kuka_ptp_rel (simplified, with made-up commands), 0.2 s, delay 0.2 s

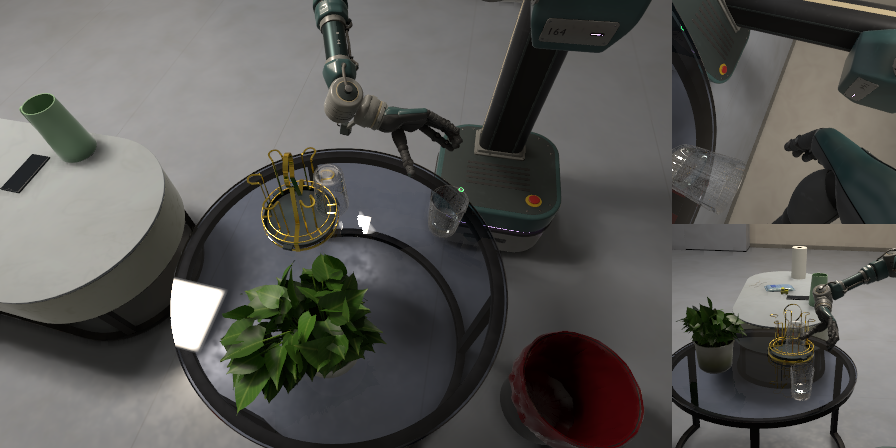R joints 78 91 -101 110 -23 65 2, 381 -228 187, 56 69 -46, -78 62 -1, 96, tips 15 -12 123, 21 106 124, 4 106 125, -13 107 122, -28 104 102. Torso joints 371. Camera 971 -234 808, -51 -20 -83, -26 96 -7

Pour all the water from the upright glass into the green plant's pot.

PTP_REL {A1 0.32, A2 0.18, A3 0.19, A4 0.20, A5 -0.07, A6 0.17, A7 0.51}
SET_torso({t1 -20.0})
